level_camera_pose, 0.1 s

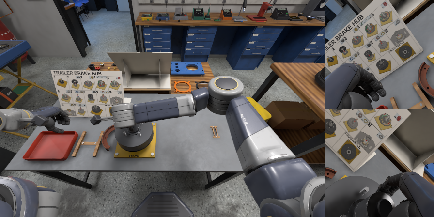R -148 503 330, -1 100 0, -17 0 99, 52, tips 15 13 124, 24 81 125, 7 81 125, -11 43 56, -22 42 51. L -409 441 272, 0 100 0, 0 0 -100, 22, tips 15 -28 124, 21 -65 126, 4 -66 125, -13 -66 122, -28 -68 109. Base. Head 0 50. Camera 678, 0 77 64, 100 0 0
R463626333499600500483500599052t500500500i500500500m500500500r500500500l500500500 L398610318500600500500500400022t500500500i500500500m500500500r500500500l500500500 B500500500 E500500

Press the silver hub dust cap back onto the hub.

R463626333499600500483500599038t502529493i498486498m499485496r500499500l501500501 Lt501500500
